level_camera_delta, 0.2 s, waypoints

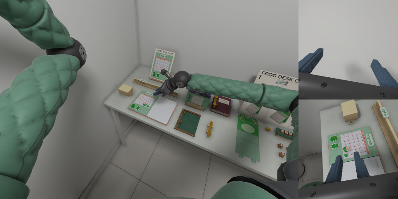R 45 594 605, -59 75 31, 46 0 89, 26. L -458 -251 240, -85 -32 42, 14 62 77, 110. Base. Head -12 47. Camera 748, 0 74 67, 100 0 0

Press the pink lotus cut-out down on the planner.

done
